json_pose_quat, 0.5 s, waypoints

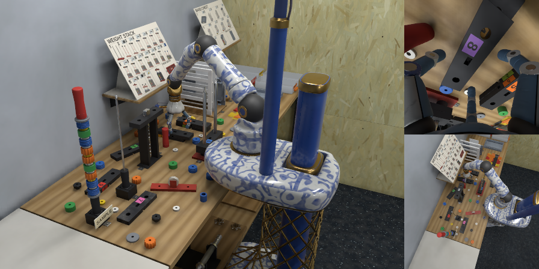R 542 -220 61, 1 0 -100, 6 -100 0, 99, tips 0 -58 146, 50 29 146, -50 29 146. Base. Camera -392 1320 955, 40 -79 -46, -89 -45 0
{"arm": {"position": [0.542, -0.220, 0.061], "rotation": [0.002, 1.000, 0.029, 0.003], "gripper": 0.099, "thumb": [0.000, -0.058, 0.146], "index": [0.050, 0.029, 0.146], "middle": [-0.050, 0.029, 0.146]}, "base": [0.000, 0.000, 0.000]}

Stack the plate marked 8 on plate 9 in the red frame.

{"arm": {"position": [0.543, -0.220, 0.032], "gripper": 0.070, "thumb": [0.000, -0.045, 0.146], "index": [0.031, 0.018, 0.146], "middle": [-0.041, 0.024, 0.146]}}
